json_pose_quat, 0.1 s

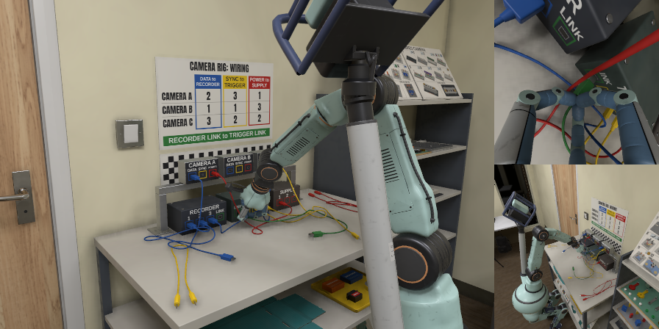R 535 40 881, 59 -10 -80, 27 -91 31, 2, tips 0 -9 133, 7 4 130, -7 7 134. Base. Camera -403 773 1296, 77 -61 -20, -62 -79 0
{"arm": {"position": [0.535, 0.040, 0.881], "rotation": [0.111, 0.933, 0.180, 0.293], "gripper": 0.002, "thumb": [0.000, -0.009, 0.133], "index": [0.007, 0.004, 0.130], "middle": [-0.007, 0.007, 0.134]}, "base": [0.000, 0.000, 0.000]}

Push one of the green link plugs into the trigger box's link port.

{"arm": {"position": [0.538, 0.041, 0.882], "gripper": 0.000, "thumb": [0.000, -0.004, 0.130], "index": [0.006, 0.003, 0.129], "middle": [-0.001, 0.000, 0.128]}}
